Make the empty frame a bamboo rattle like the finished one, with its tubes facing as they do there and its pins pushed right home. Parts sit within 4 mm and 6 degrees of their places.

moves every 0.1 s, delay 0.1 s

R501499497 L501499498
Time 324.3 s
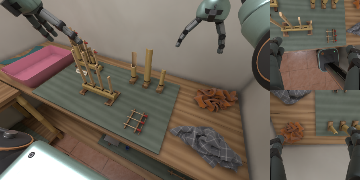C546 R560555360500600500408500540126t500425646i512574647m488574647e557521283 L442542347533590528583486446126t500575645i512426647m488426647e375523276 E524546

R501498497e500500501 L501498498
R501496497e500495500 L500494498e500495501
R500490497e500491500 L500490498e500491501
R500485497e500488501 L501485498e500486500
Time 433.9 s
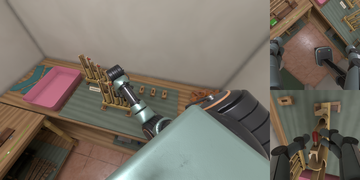C551 R480660372507596527474528408020t500481646i512518647m488518647e524626296 L370540236491590543587486547126t500575645i512426647m488426647e400522144 E462552

R515501494501498499500
R515501491500498500500
R508502489
R500503489
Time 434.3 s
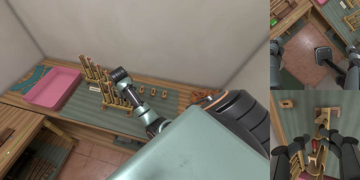C551 R485660370507596528476528407020t500481646i512518647m488518647e528628293 L370540236491590542587486547126t500575645i512426647m488426647e400522144 E462552

R495503492
R493500498
R494499501
R495499502
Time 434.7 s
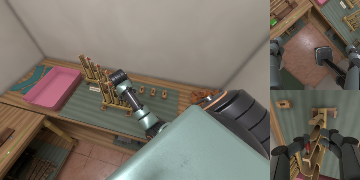C551 R483661367507596527476528407020t500481646i512518647m488518647e525628291 L370540236491590543587486547126t500575645i512426647m488426647e400522144 E462552

R496500502
R497499501
R499499500
R500499500
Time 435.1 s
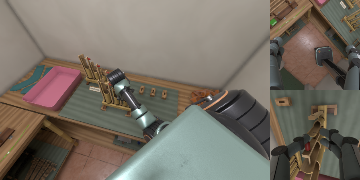C551 R480661368507596527476528407020t500481646i512518647m488518647e523627291 L370540236491590542587486547126t500575645i512426647m488426647e400522144 E462552

hold
hold
R507496498t500502499i500499499m500498499
R514493497t500505499i500496499m500496499
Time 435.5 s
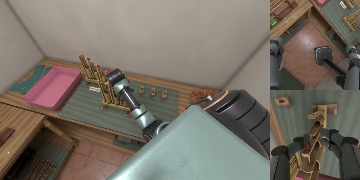C551 R480661368507596527476528407020t500481646i512518647m488518647e524628292 L370540236491590543587486547126t500575645i512426647m488426647e400522144 E462552

R527490495t500506498i500495498m500495498
R537492492i500496499
R543507487502501499500t500499501i500501501m500500501
R544526483503501498500
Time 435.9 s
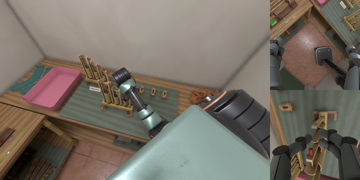C551 R492658365507596528476529407010t500486644i512513645m488514645e537630289 L370540236491590543587486547126t500575645i512426647m488426647e400522144 E462552

R543538480503501498500i500502501
R542543479503501498500
R541544479503501499500
R540544479503500499500
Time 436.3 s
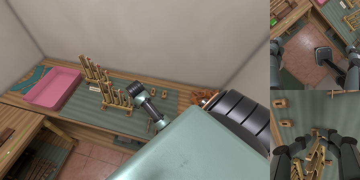C551 R509675357510594532475534409015t500484646i512515647m488516647e557632277 L370540236491590543587486547126t500575645i512426647m488426647e399522144 E462552

R540544479503500500500
R539542480502499500500
R538540481502499500500
R532534484501499501500
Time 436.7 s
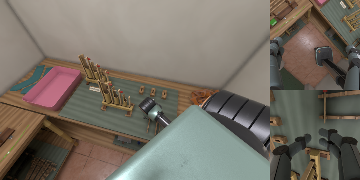C551 R526693349510593535476537410015t500484646i512515647m488516647e573627268 L370540237491590542587486547126t500575645i512426647m488426647e399522144 E462552

R523524488
R514514493
R507506497
hold
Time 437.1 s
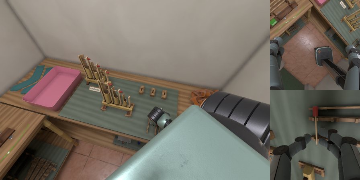C551 R534702345509593536476537410015t500484646i512515647m488516647e578625266 L370540237491590543587486547126t500575645i512426647m488426647e399522144 E462552

R501500500
hold
hold
R501504501
R501508503501500500500
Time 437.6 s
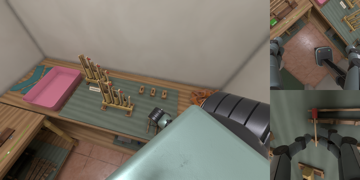C551 R534703345509593536476537410015t500484646i512515647m488516647e578625266 L370540237491590543587486547126t500575645i512426647m488426647e399522144 E462552

R502512504
R502515505
R501514505
R501510504
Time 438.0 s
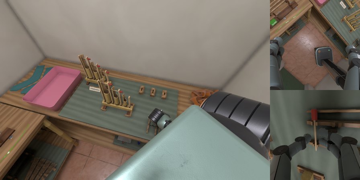C551 R534708347510592537476538411015t500484646i512515647m488516647e575626267 L370540237491590543587486547126t500575645i512426647m488426647e399522144 E462552

R502505502
hold
hold
hold
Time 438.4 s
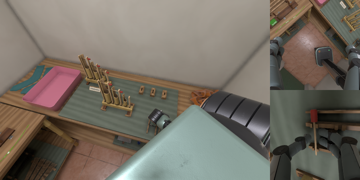C551 R535710348509593537476538411015t500484646i512515647m488516647e575626268 L370540237491590543587486547126t500575645i512426647m488426647e399522144 E462552

hold
R500500500
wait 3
R500499499t500506500i500495500m500494500
hold
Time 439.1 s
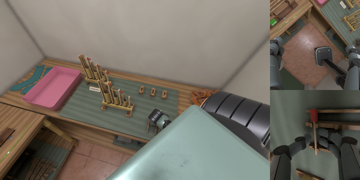C551 R535710348509593537476538411015t500484646i512515647m488515647e574627268 L370540237491590543587486547126t500575645i512426647m488426647e399522144 E462552

Rt500506500i500495500m500494500
R501500500t500506500i500495500m500493500
Rt500506500i500495500m500494500
Rt500501499i500495500m500498499
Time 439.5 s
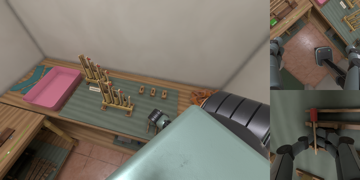C551 R534710347509593537476538411002t500490646i512510647m488509648e574627268 L370540237491590543587486547126t500575645i512426647m488426647e399522144 E462552

Rt500503498i500498499m500496498
Rt500507497i500496498m500494497
Rt500509496i500496497m500493497
hold
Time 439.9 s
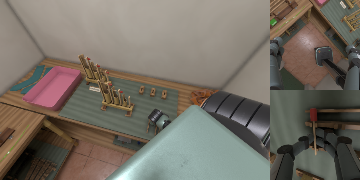C551 R534710347509593537476538411000t500491646i512508647m488508647e574627268 L370540237491590543587486547126t500575645i512426647m488426647e399522144 E462552

R501496500
R501491499i500495498
R499484500
R496478503t500503499
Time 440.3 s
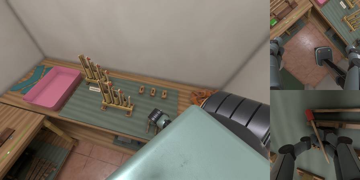C551 R534708347509593537476538411000t500496644i512506645m488504646e576626268 L370540237491590542587486547126t500575645i512426647m488426647e399522144 E462552

R489471508
R480467515499500500500
R473462520
R470460521499500500500
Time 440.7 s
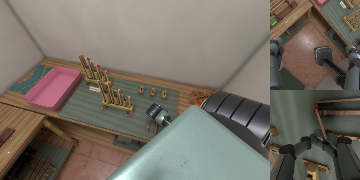C551 R528696352509593536476537410000t500496644i512505645m488504646e572627273 L370540237491590543587486547126t500575645i512426647m488426647e399522145 E462552

R469458522499500500500t500501500i500500501m500498500
R469459522498500501500t500500501i500501501m500499500
R470463520t500501500
R472473517i500499499m500498499
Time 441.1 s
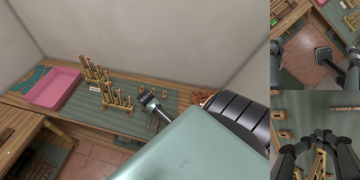C551 R515678361509594534476535410000t500495645i512506646m488505646e560630282 L370540237491590542587486547126t500575645i512426647m488426647e400522144 E462552

R477485512499500500500t500502499
R484496507
R491501503i500499500
R497502500
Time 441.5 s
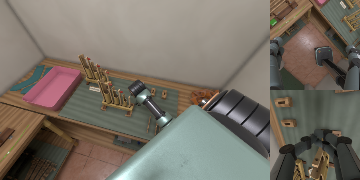C551 R506674365509594533476534409000t500495645i512506646m488505646e551631286 L370540236491590542587486547126t500575645i512426647m488426647e400522144 E462552

hold
hold
hold
R506500498t500500499i500501500m500499500
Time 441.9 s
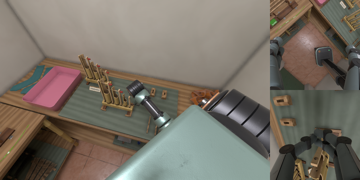C551 R505674366509594533476534409000t500495645i512506646m488505646e550631286 L370540236491590543587486547126t500575645i512426647m488426647e399522144 E462552

R513501496t500494500i500505500m500505500
R523509492t500488501i500510501m500511501
R533518488t500487501i500511501m500513500
R541526485500499500500
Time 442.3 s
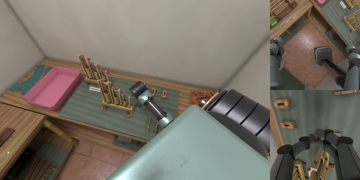C551 R512677363509594533476535409006t500488645i512512646m488511647e561630283 L370540236491590542587486547126t500575645i512426647m488426647e400522144 E462552

R545531483499499500500
R547534482t500498500
R545533482498500501500
R540529484
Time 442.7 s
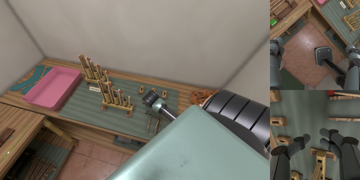C551 R530690356508594532477534409020t500481645i512518647m488518646e580624279 L370540237491590543587486547126t500575645i512426647m488426647e399522144 E462552

R534523487499500501500
R526517490499500501500
R516510493499500501500
R507505497
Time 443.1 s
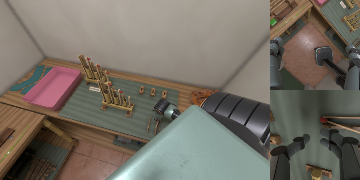C551 R542699352507595531476531408020t500481645i512518647m488518646e589618278 L370540237491590543587486547126t500575645i512426647m488426647e399522144 E462552

R502501499
hold
hold
R501493500
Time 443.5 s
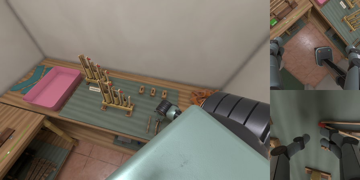C551 R543700351507595530476531408020t500481645i512518647m488518646e590618277 L370540237491590542587486547126t500575645i512426647m488426647e399522144 E462552

R501487500
R501484500
R501486499
R500491499
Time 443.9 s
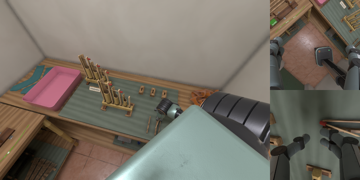C551 R543695351507595530476531408020t500481645i512518647m488518646e593615279 L370540237491590542587486547126t500575645i512426647m488426647e399522144 E462552

R500496499
hold
hold
hold
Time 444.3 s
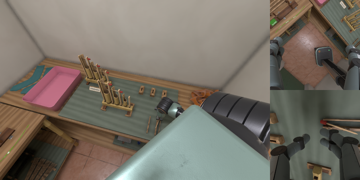C551 R543693351507595530476531408020t500481645i512518647m488518646e593615280 L370540237491590542587486547126t500575645i512426647m488426647e399522144 E462552

Rt500492503i500508502m500508503
Rt500478505i500526504m500526505
Rt500456503i500542503m500542503
Rt500452498i500544499m500543499
Rt500466495i500531496m500531495
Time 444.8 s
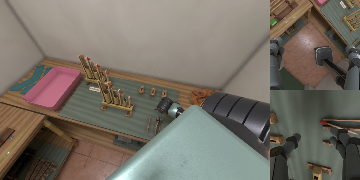C551 R543693351507595530476531408095t500443650i512555651m488555651e593615280 L370540237491590542587486547126t500575645i512426647m488426647e399522144 E462552

Rt500483495i500519495m500519495
Rt500493497
hold
Rt500499500
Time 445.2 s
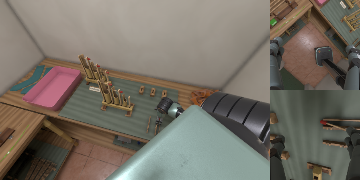C551 R543693351507595530476531408126t500425645i512573647m488573647e593615280 L370540237491590542587486547126t500575645i512426647m488426647e399522144 E462552

R501500500500501500500t500507500i500494500m500494500
R501500500500504501500t500513500i500488500m500488500
R501500500500508502500t500512500i500488500m500488500
R501500499500513503500t500509500i500489500m500489500
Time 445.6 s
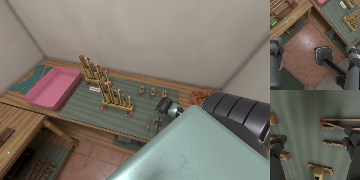C551 R543694351507595530471531409110t500436646i512563647m488563647e593615280 L370540237491590542587486547126t500575645i512426647m488426647e399522144 E462552

R500501499500520504500t500507500i500489500m500489500
R500502498500527505500i500489500m500489500
R501503498500532506500t500505500i500489500m500489500
R501503498500534507500t500506499i500489497m500489497
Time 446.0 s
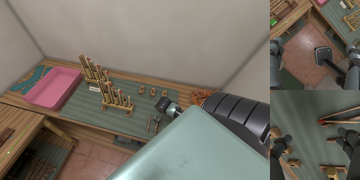C551 R543695350511596526438527427090t500443646i512550647m488550647e590617280 L370540237491590542587486547126t500575645i512426647m488426647e399522144 E462552

R501502499500535507500t500508500i500489493m500488493
R500502499501536506500t500508500i500488488m500487488
R500501499502536506500t500509498i500488487m500488487
R501501498502536505500t500509494i500489490m500489490
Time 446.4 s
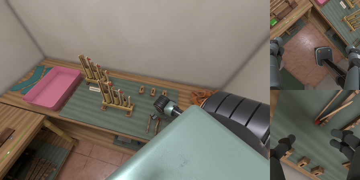C551 R543696350514597521408521468065t500452645i512534636m488534636e587619281 L370540237491590542587486547126t500575645i512426647m488426647e399522144 E462552

R501500499502536505500t500509491i500489495m500490495
R501500499502537505500t500510488i500490498m500491498
R501500499502537505500t500511489i500487500m500488500
R501500499502537504500t500510493i500495500m500495500
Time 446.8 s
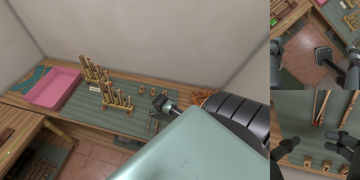C551 R544696350517597516403514520039t500466633i512522631m488522631e585620283 L370540237491590542587486547126t500575645i512426647m488426647e399522144 E462552

R501500499502536504500t500508497i500495500m500495500
R501500498503536504500t500506499i500497500m500496500
R501500499503537503500t500505500
R501500499503537503500t500507500
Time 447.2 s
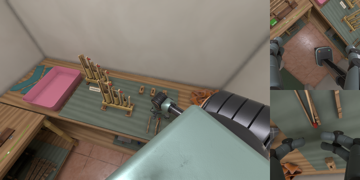C551 R544696349519598509426508567025t500475630i512517631m488517631e583621285 L370540237491590542587486547126t500575645i512426647m488426647e399522144 E462552

R501500499502536503500t500506500
R501500498502536503500t500506500
R500501499502537503500t500505500
R501501498502537502500t500501499i500498499m500498499
